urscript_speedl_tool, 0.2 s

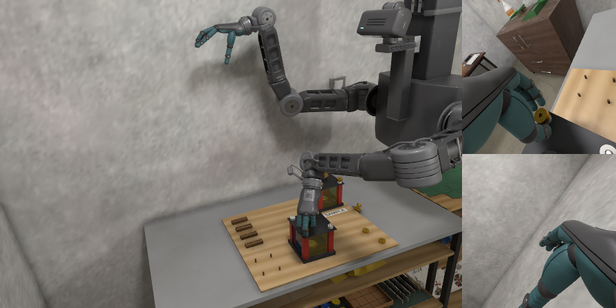R -77 121 1204, -58 81 -13, -78 -59 -19, 96, tips 15 -12 123, 21 106 124, 4 106 125, -13 107 122. L 179 683 908, 0 100 0, 36 0 93, 32, tips 15 -24 124, 24 -71 125, 6 -71 125, -10 -40 66. Base. Camera 830, -4 39 92, 99 10 0

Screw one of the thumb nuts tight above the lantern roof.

speedl(in_tool([0.000, 0.000, 0.000, 0.00, 0.00, 0.00]), a=5) # right
rq_move(0) # right
set_thumb([0.000, 0.000, 0.000]) # right
set_index([0.000, 0.000, 0.000]) # right
set_middle([0.000, 0.000, 0.000]) # right
set_ring([0.000, 0.000, 0.000]) # right
speedl(in_tool([0.003, 0.005, 0.000, 0.00, 0.00, 0.00]), a=5) # left
rq_move(188) # left
set_thumb([0.002, -0.022, 0.000]) # left
set_index([0.000, 0.020, 0.000]) # left
set_middle([0.000, 0.021, 0.000]) # left
set_ring([0.000, 0.000, 0.000]) # left
set_base([0.000, 0.000, 0.00])
